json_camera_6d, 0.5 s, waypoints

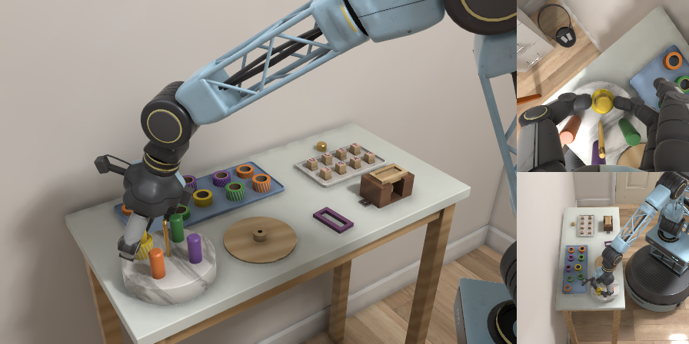R -217 121 972, -33 75 57, 18 -55 82, 32, tips 0 -29 158, 30 95 177, 0 26 161, -30 95 177. Camera 676, -1 -86 -52
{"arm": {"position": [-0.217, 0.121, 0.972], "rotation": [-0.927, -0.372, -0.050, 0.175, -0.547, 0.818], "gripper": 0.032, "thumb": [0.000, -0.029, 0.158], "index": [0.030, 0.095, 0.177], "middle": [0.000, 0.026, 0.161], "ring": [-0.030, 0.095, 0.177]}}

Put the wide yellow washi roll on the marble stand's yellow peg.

{"arm": {"position": [-0.217, 0.113, 0.967], "rotation": [-0.925, -0.377, -0.039, 0.188, -0.546, 0.817], "gripper": 0.038, "thumb": [0.000, -0.033, 0.158], "index": [0.030, 0.098, 0.175], "middle": [0.000, 0.030, 0.160], "ring": [-0.030, 0.098, 0.175]}}
